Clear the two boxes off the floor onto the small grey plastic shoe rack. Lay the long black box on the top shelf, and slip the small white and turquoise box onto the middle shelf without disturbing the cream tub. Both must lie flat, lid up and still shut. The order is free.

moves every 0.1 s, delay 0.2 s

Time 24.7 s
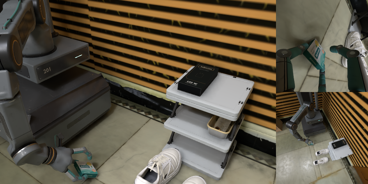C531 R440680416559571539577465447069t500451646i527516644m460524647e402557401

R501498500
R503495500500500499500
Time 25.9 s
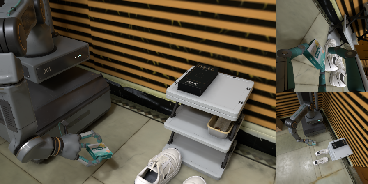C531 R456654416569550552572457446065t500451647i523513644m460524647e407547402

R552470500508497489500
R556477501508497490500
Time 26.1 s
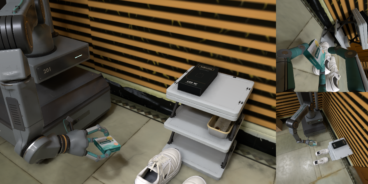C531 R464647416571541557571455445065t500451647i523513644m460524647e411546403

R558483500507497490500
R560490500506497492500
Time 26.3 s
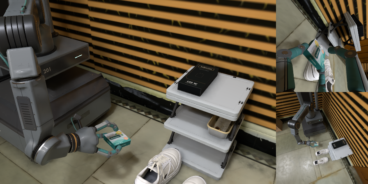C531 R474642416572534561569454444066t500451647i523513644m459523647e417546405

R560495500505498493500
R561499500505498494500
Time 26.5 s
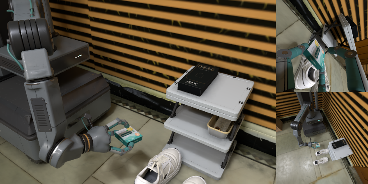C531 R484639416572527564568452444066t500451647i523513644m459523647e423549407

R560501500505498494500
R555502500504498495500
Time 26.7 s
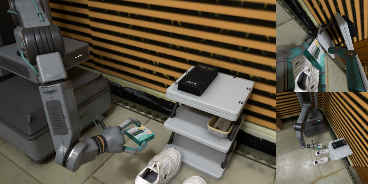C531 R495638416572523566567452444066t500451647i523513644m459523647e429555410

R547502500503499496500
R534502500502500497500
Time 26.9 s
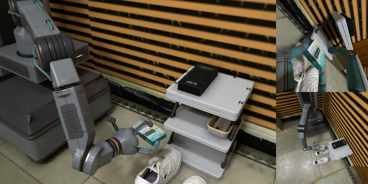C531 R506638417571518568567451444066t500451647i523513644m459523647e434562414

R522501500
R511500499
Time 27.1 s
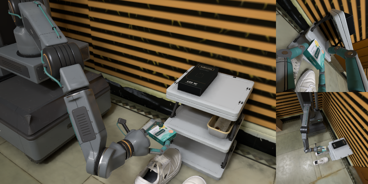C531 R514638417570516569566451443066t500451647i523513644m459523647e438570417

hold
R501500500
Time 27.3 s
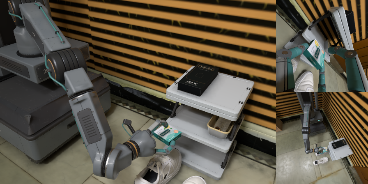C531 R517639417571514569566451443066t500451647i523513644m459523647e439575420

hold
hold
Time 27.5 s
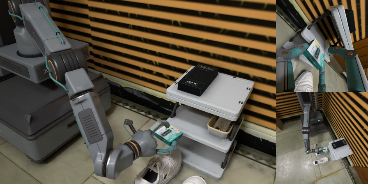C531 R518639417571514569566451443066t500451647i523513644m459523647e439576420

R503499503
R508500506
R515501513
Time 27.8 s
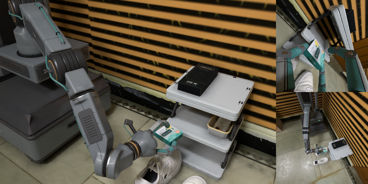C531 R518639417571514569565451443066t500451647i523513644m459523647e439576420

R521502519
R525502523
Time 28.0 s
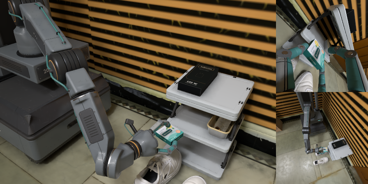C531 R519639418571514569565451443066t500451647i523513644m459523647e440576421

R528502526
R528502526
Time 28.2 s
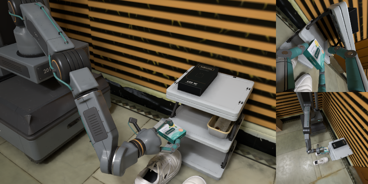C531 R523639421571514569565451443066t500451647i523513644m459523647e442577423

R527502526
R523503523
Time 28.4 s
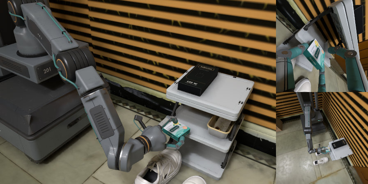C531 R528640425571514569565451443066t500451647i523513644m459523647e445577425

R520503519
R516504515
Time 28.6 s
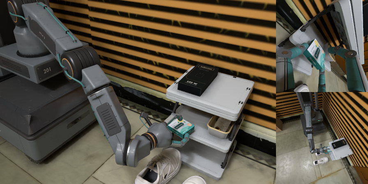C531 R532641430571514569566451443066t500451647i523513644m459523647e448578428

R514504513
R511504511
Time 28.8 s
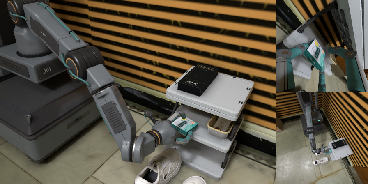C531 R536641434571514569566451443066t500451647i523513644m459523647e451579431

R509502508
R506501506
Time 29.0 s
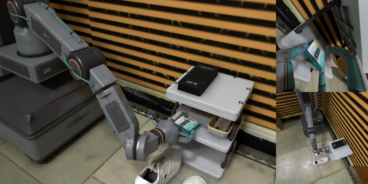C531 R539643436571515569566451443066t500451647i523513644m459523647e452580433

R505501505
hold
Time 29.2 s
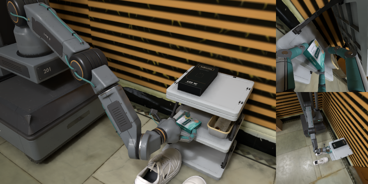C531 R541643438571514569566451443066t500451647i523513644m459523647e452582434

hold
hold
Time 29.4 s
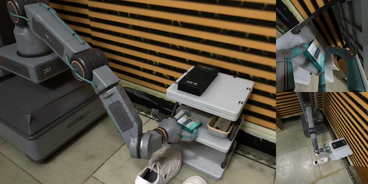C531 R542644439571515569565451443066t500451647i523513644m459523647e453582435

Rt501509499m509491498
Rt500503500m503496500
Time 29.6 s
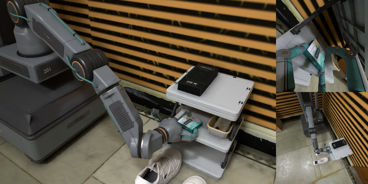C531 R542644439571514569565451443066t500451647i523513644m459523647e453583435

Rt500499500i501501500m499500500
Rt500497500i503502500m497501500
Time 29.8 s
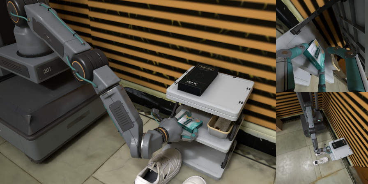C531 R542644439571515569565451443066t500451647i523513644m459523647e453583435

Rt500495500i505503500m496502500
Rt500488500i522512502m490505500
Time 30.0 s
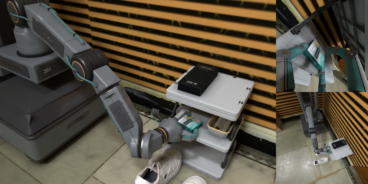C531 R542644439571514569565451443067t500449647i523513644m458524647e453583435

Rt500490500i522512503m489506500
Rt500498500i518510502m489505499
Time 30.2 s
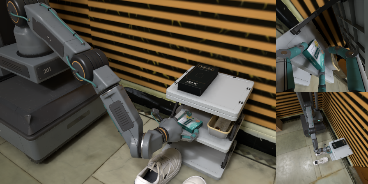C531 R542644439571514569565451443072t500447647i526515644m457525647e453583435

Rm491503499
Rt500502500
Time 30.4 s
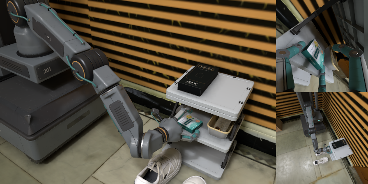C531 R542643439571514569565450443091t500440647i540523646m452529647e453582435

R499500500t500502500i502501500
R497500497t500502500
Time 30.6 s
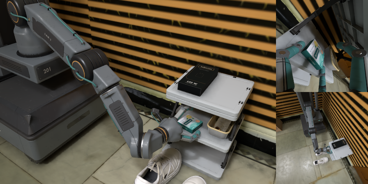C531 R542643439571514569565450443098t500441647i547527647m450531647e453582435

R493500494i501501500m493499499
R490499491
